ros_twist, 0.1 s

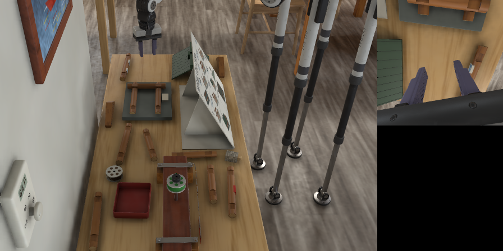R 790 9 131, 1 1 -100, 99 17 1, 45. Base. Camera 1027 1694 1094, -19 -76 -63, -97 23 3

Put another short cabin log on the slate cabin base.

twist: {linear: {x: 0.000, y: 0.000, z: 0.000}, angular: {x: 0.00, y: 0.00, z: 0.00}}
gripper: {position: 0.045}
cmd_vel: {linear: {x: 0.000, y: 0.129}, angular: {z: -0.16}}
